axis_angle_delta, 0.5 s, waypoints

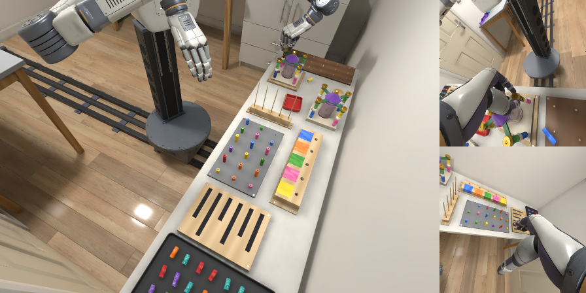R 504 -149 1089, 0 0 -100, 100 0 0, 96, tips 15 -12 123, 21 106 124, 4 106 125, -13 107 122, -28 104 102. L 429 383 917, -1 0 -100, 51 86 0, 6, tips 15 -32 124, 16 -62 125, 7 -44 65, -10 -41 57, -21 -41 52. Base. Camera 1014 -471 1517, -44 38 -81, 61 79 4

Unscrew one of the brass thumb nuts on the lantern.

right position: 0.0 0.0 0.0
left position: 0.0 0.0 0.1; rotation: 0.00 -0.01 1.00 62.3; gripper: 0.0; thumb: 0.3 -1.7 -0.5; index: 0.2 1.6 -0.6; middle: 0.0 -0.1 -0.2; ring: -0.1 -0.1 -0.1; little: 0.0 0.0 -0.1
base: 0.0 0.0 0.0
